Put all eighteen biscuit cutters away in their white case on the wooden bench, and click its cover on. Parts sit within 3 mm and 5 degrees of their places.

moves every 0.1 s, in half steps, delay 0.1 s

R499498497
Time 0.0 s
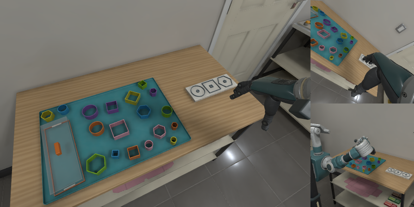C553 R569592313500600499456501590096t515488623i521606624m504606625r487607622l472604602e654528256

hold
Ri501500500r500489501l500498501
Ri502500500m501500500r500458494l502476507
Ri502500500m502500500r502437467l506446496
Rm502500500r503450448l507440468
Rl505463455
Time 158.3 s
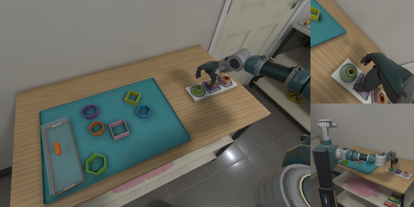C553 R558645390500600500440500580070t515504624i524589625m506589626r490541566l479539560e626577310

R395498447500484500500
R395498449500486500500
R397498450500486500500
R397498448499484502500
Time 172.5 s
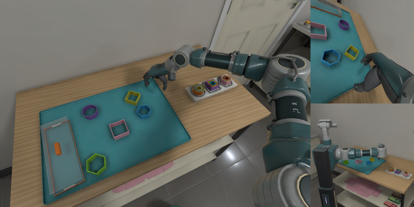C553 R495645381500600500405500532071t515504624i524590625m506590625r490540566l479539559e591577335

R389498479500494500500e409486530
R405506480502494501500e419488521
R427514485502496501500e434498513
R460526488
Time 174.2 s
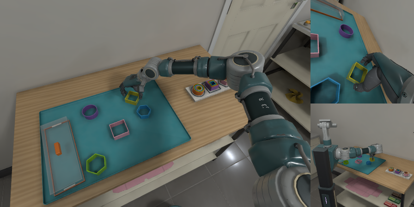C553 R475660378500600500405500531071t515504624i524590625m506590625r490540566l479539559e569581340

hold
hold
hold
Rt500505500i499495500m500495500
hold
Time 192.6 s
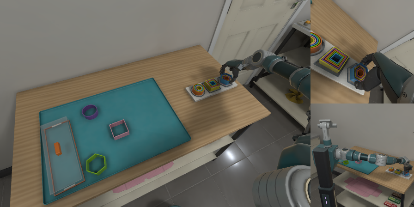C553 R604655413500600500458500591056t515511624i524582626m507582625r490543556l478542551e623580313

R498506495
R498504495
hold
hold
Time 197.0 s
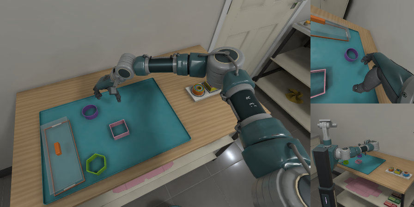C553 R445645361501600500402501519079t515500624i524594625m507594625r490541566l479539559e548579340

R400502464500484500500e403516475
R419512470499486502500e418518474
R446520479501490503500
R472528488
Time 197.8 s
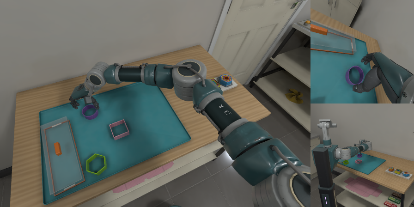C553 R426652355500600500400500508079t515500624i524594625m507594625r490541566l479539559e528585334

hold
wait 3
R503500499
hold
R503498497
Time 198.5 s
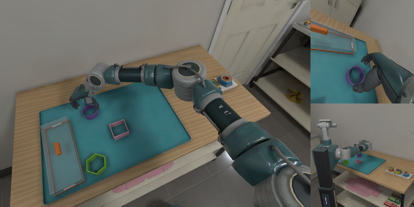C553 R426652355500600500400500508079t515500624i524594625m507594625r490541566l479539559e528585334

hold
R501498496
hold
R501506496
R503512497
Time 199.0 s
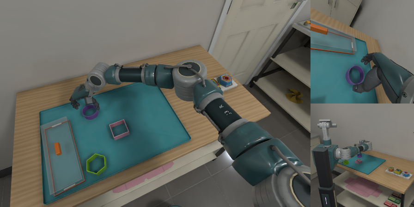C553 R427652355500600500400500508079t515500624i524594625m507594625r490541566l479539559e528585334

R503528497
R501540496
R501536496
R501518498
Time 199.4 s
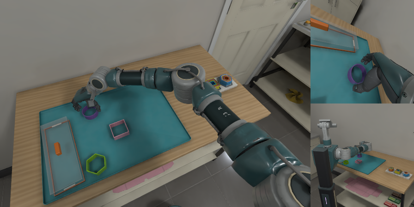C553 R427659355500600500400500508079t515500624i524594625m507594625r490541566l479539559e528589333

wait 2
R501498496
hold
Rt500503500i499496500m500497500
Rt500505500i499494500m500495500
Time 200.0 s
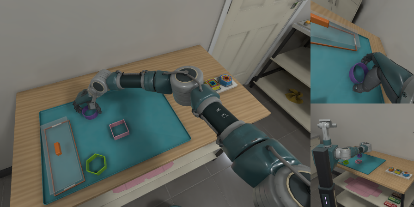C553 R427661355500600500400500508079t515500624i524594625m507594625r490541566l479539559e528590333

Rt500505500i500494500
Rt500505500i500494500m500495500
Rt500505500i500494500m500495500
Rt500505500i500494500m500495500
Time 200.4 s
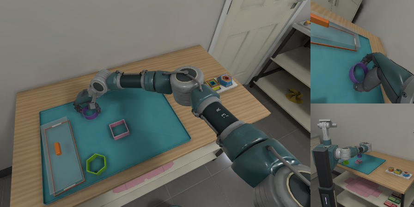C553 R427661355500600500400500508066t515506624i524586625m507587626r490541566l479539559e528590333

Rt500499500i500499500m500495500
Rt500504500i500498500m500499499
Rt500509500i500496500m500498499r500500498l500500498
Rt500515500i499494500m500497499r500500497
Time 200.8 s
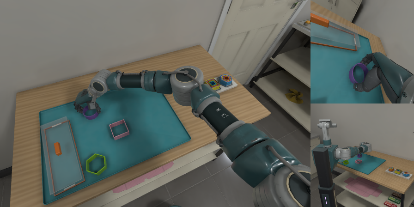C553 R427661355500600500400500508064t515506624i524585625m507585625r490541565l479539558e528590333

R501496496t500513500m500495500r500500497l500500497
R501482496t501513500i499493500m500494500r500500497
R503466497r500500497l501501498
R516446501500502500500r500500497l501501498e517468512
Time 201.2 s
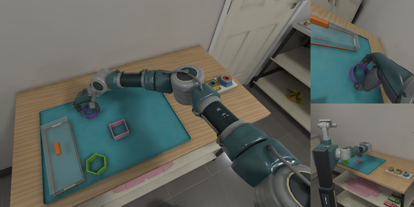C553 R427656355500600500400500508063t515507625i524585625m507585626r490540561l479540555e528588333

R534438505501506498500
R561436513500514500500r500500497l500500498
R585444518500518500500
R600458524500522500500r500501497l500500498
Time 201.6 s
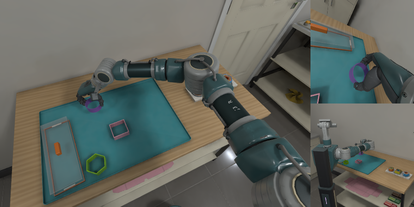C553 R439645358500600501401500516063t515507625i524585625m507585626r490540559l479540553e542579339

R605474526498524499500
R605488526498524499500
R607494526501524498500r499501499l500501499e593486500
R607498526501524498500e592488496
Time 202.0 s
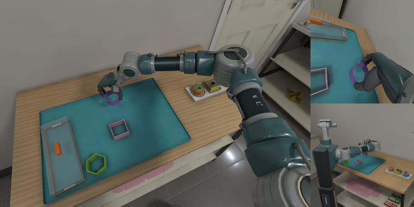C553 R461641365500600501406500534063t515507625i524585625m507585626r490541557l479541552e564575341

R607498526498524499500e592492489
R610500525498524499500
R609500527500524500500
R607498526500524500500
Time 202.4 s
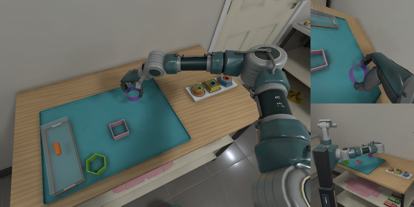C553 R484641371499600500413499550063t515507625i524585625m507585626r490542556l478541551e584574337

R607500526501524498500
R608500524499524497500
R607500526498524499500
R609500527500524500500
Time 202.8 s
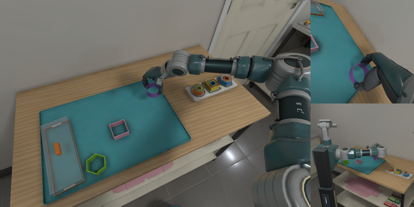C553 R507641377500600500424500565063t515507625i524585625m507585626r490542556l478541551e601576330

R609500527501524498500
R607498526501524498500
R605498526500524500500
R607500526500524500500
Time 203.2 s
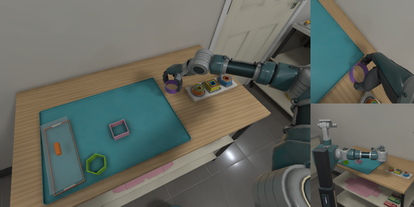C553 R533641384500600500438500578063t515507625i524585625m507585626r490542556l478541551e615577321

R609500527500524500500e545510454
R609498527500526500500e542514457
R604500525500524500500e537512460
R586510519501520498500
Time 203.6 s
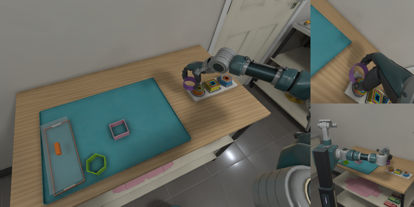C553 R555642391500600500453500588063t515507625i524585625m507585626r490542556l478541551e624580312

R566518516501516498500
R539524509
R518526504500504500500
R504522499
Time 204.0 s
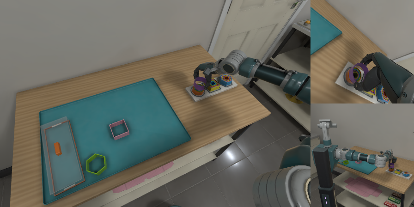C553 R563646393500600500458500591063t515507625i524585625m507585626r490542556l478541551e626580310

R501514498
hold
hold
hold
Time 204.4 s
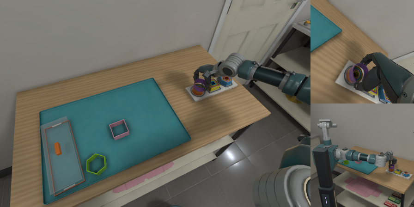C553 R563648393500600500458500591063t515507625i524585625m507585626r490542556l478541551e626579310

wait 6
R499500497
hold
hold
hold
R499498497
R497498497
R495502496
R498506495
R499508496
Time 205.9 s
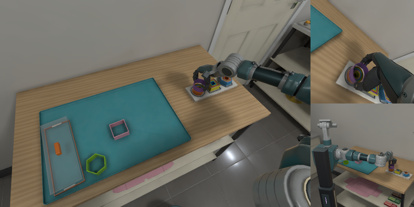C553 R562649393500600500458500591063t515507625i524585625m507585626r490542556l478541551e626579310

R501510498
R501510498
R499510497
R499510497
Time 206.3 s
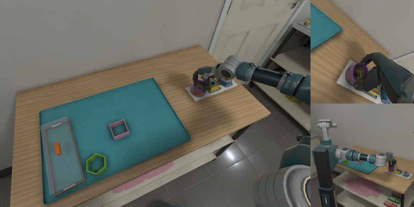C553 R562652393500600500458500591063t515507625i524585625m507585626r490542556l478541551e625579311

R499510496
R501510496
R499508496t502512499r500501499
R499508497
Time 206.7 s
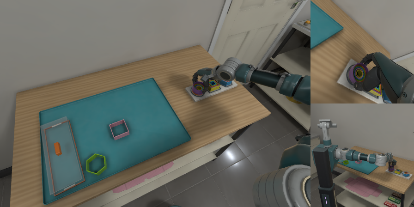C553 R562654393500600500458500591063t515507625i524585625m507585626r490542556l478541551e625579311

R499510497
R501510498
R501510498
R499508497
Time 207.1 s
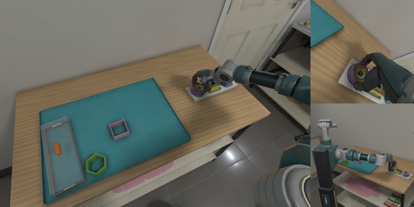C553 R562656393500600500458500591063t516507624i524585625m506585626r490543556l478541551e624579312

hold
hold
R501498496
Rt499512500
hold
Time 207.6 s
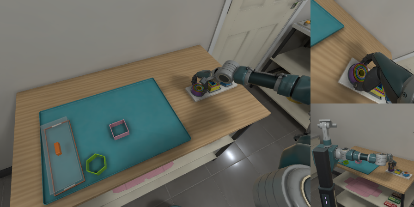C553 R562657393500600500458500591063t516507624i524585625m506585626r490543556l478541551e624579312

Rt500509500i499494500m500496499
Rt501503500i500498500m500499500
R499500497t501500500i500501500m500501500
R499502497t501499500i500502500m500501500
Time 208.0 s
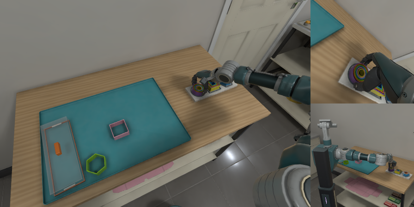C553 R562657393500600500458500591066t516505624i524586625m506586625r490543556l478541551e624579312

Rt500499500i500502500m500502500
Rt500498500i500503500m500503500
R499494497t500495500i500506500m500506500r500499501l500499501
R499482496t500495500i500507500m500507500r500497503l500499504
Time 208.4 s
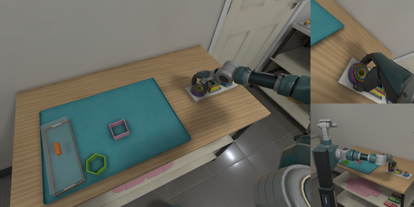C553 R562657393500600500458500591074t516502624i524591625m507591626r490542556l478541552e624579312

R498466495t499496500r500498506l500499503
R485452488t499499500i500502500m500502500r500499504l501499506
R467448478r500500503e504510493
R442458461r500501504l501499504
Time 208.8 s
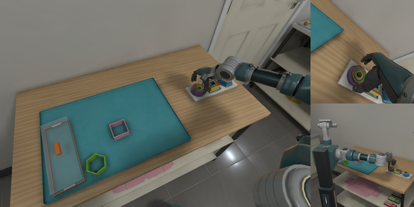C553 R559649391500600500458500591080t515500624i524594625m507594626r490540562l479539557e626579311

R422472450
R409486444r500500502
R406496442r500500502
R406500440
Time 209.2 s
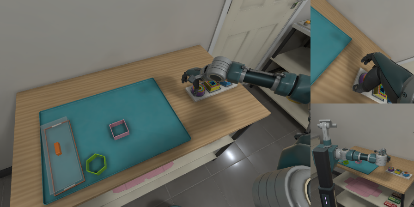C553 R539645378500600500458500591079t515500624i524594625m507594626r490540565l479539559e621579315

R408498441500498500500r500500501
R408498441
R408498441
R408498441
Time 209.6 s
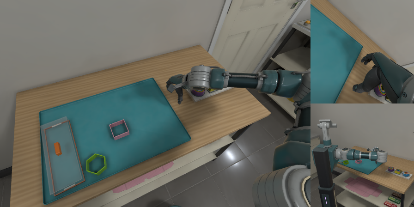C553 R519645366500600500457500590079t515500624i524594625m507594625r490540566l479539559e611577324

R408498441
R408500441
R408498441
R408498441
